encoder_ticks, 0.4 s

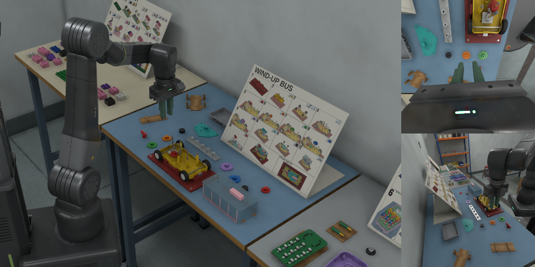R joints -51 25 88 0 68 -70, 394 309 923, 0 0 -100, -85 -52 0, 21. Torso joints 337. Base. Camera 130 -1336 1980, 19 80 -57, 97 -23 0
1468,2328,3044,2049,2817,1247,21,337,0,0,2048

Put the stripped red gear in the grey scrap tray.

1572,2233,3129,2050,2827,1115,21,337,0,0,2048
